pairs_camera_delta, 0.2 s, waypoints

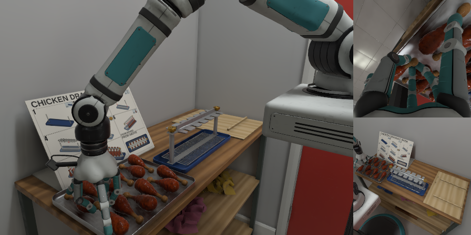R -195 220 632, -2 95 31, 72 -20 67, 15, tips 0 -17 147, 100 -33 140, 9 14 147, -8 12 146, -102 -33 137. Base. Camera 1234, 2 -95 -30

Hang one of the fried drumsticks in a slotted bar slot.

position x=+22 y=-85 z=-27 rotation rx=+0.0 ry=+0.1 rz=-0.2 grip=-15 thumb thumb_x=+0 thumb_y=+7 thumb_z=-3 index index_x=+1 index_y=+0 index_z=-2 middle middle_x=-1 middle_y=-7 middle_z=-3 ring ring_x=+1 ring_y=-3 ring_z=-2 little little_x=+6 little_y=+2 little_z=+5 | base forward=+0 left=-1 turn_left=+0.0
